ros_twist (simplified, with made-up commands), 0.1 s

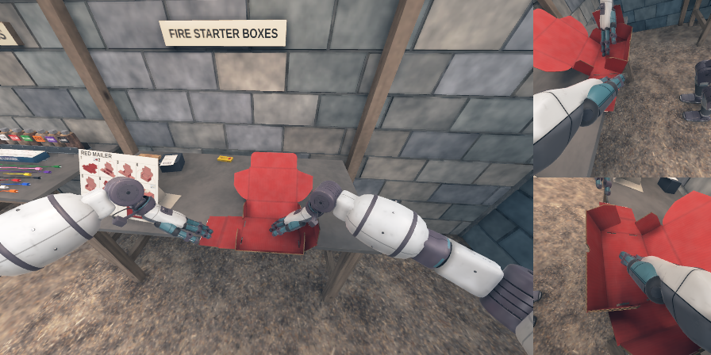R 609 -81 811, -26 -19 -95, 49 82 -30, 35, tips 73 128 92, 38 177 120, 7 190 125. L 513 374 869, -29 12 -95, -47 84 25, 35, tips 73 -128 92, 37 -177 119, 6 -190 125. Base. Camera 199 8 1455, 78 7 -62, 10 -100 0

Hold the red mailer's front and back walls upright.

right_twist: {linear: {x: 0.000, y: 0.000, z: 0.000}, angular: {x: 0.00, y: 0.00, z: 0.00}}
right_gripper: {position: 0.020}
right_thumb: {thumb_x: 0.000, thumb_y: 0.000, thumb_z: 0.000}
right_index: {index_x: 0.000, index_y: 0.000, index_z: 0.000}
right_middle: {middle_x: 0.000, middle_y: 0.000, middle_z: 0.000}
left_twist: {linear: {x: 0.000, y: 0.000, z: 0.000}, angular: {x: 0.00, y: 0.00, z: 0.00}}
left_gripper: {position: 0.036}
left_thumb: {thumb_x: 0.000, thumb_y: 0.010, thumb_z: 0.000}
left_index: {index_x: -0.020, index_y: -0.010, index_z: -0.010}
left_middle: {middle_x: 0.000, middle_y: 0.000, middle_z: 0.000}
cmd_vel: {linear: {x: 0.000, y: 0.000}, angular: {z: 0.00}}
